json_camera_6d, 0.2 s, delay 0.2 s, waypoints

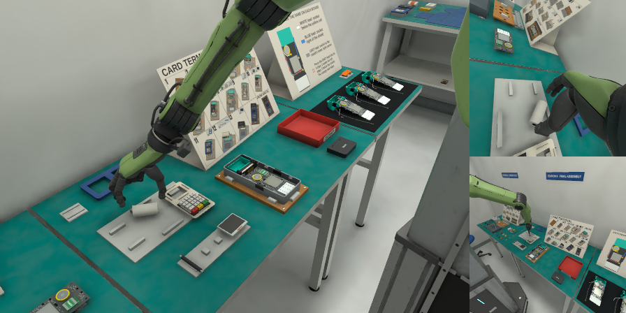R -214 94 852, 0 82 57, -98 12 -18, 74, tips 15 3 124, 24 92 126, 6 91 125, -10 40 66. Base. Camera 1443, 0 -82 -57
{"arm": {"position": [-0.214, 0.094, 0.852], "rotation": [0.216, 0.559, -0.800, -0.976, 0.121, -0.180], "gripper": 0.074, "thumb": [0.015, 0.003, 0.124], "index": [0.024, 0.092, 0.126], "middle": [0.006, 0.091, 0.125], "ring": [-0.010, 0.040, 0.066]}, "base": [0.000, 0.000, 0.000]}

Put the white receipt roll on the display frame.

{"arm": {"position": [-0.214, 0.095, 0.853], "rotation": [0.226, 0.552, -0.802, -0.974, 0.122, -0.190], "gripper": 0.074, "thumb": [0.015, 0.002, 0.124], "index": [0.023, 0.091, 0.125], "middle": [0.006, 0.092, 0.125], "ring": [-0.010, 0.040, 0.065]}, "base": [0.000, 0.000, 0.000]}
